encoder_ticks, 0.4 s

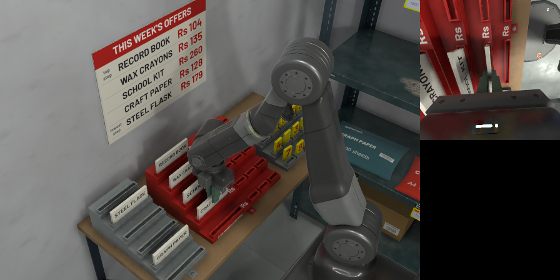R joints -16 30 106 0 44 -73, 449 44 91, 0 0 -100, -100 1 0, 7. Torso joints 433. Base. Camera -133 760 1129, 48 -58 -67, -77 -64 0
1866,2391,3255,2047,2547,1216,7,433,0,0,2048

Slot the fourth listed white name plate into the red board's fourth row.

1866,2391,3255,2047,2547,1216,22,433,0,0,2048
